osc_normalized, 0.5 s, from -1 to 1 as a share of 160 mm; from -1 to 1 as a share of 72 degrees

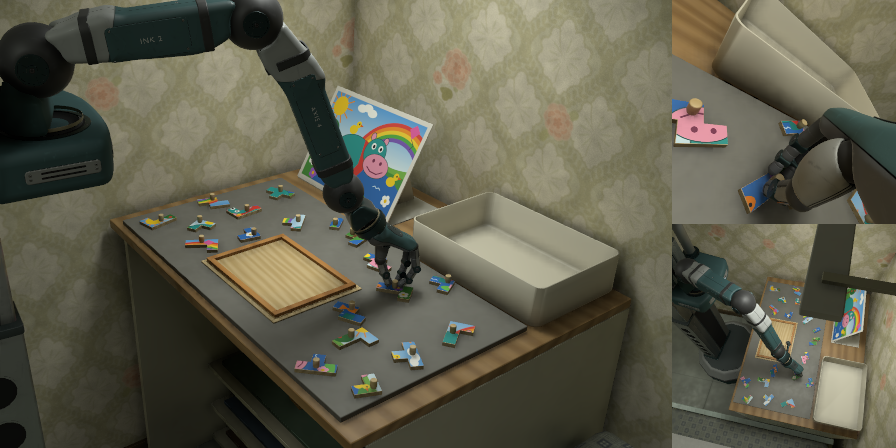R 646 -165 38, 0 0 -100, 96 -29 0, 7, tips 15 35 125, 21 56 126, 4 58 125. Camera -152 -1271 850, 46 77 -45, 86 -50 2

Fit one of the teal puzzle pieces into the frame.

[-0.001, 0.002, 0.045, 0.000, 0.000, 0.000, 1.00, 0.000, 0.019, -0.010, 0.001, -0.014, -0.010, 0.000, 0.004, 0.001]
